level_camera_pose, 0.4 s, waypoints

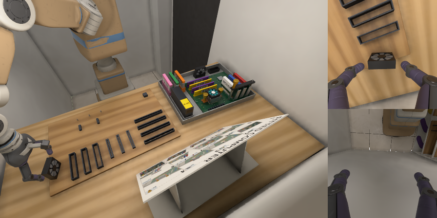R -875 221 952, 0 100 0, 45 0 -89, 126, tips 0 -74 146, 0 74 147. L -421 517 201, 0 100 0, 15 0 -99, 73, tips 0 45 146, 0 -45 146. Base. Camera 602, -2 76 64, 100 3 0
R281555488500600500545500411126t500500500i500500500 L395629300500600500515500401073t500500500i500500500 B500500500

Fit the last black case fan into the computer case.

L395633300500600500515500401074
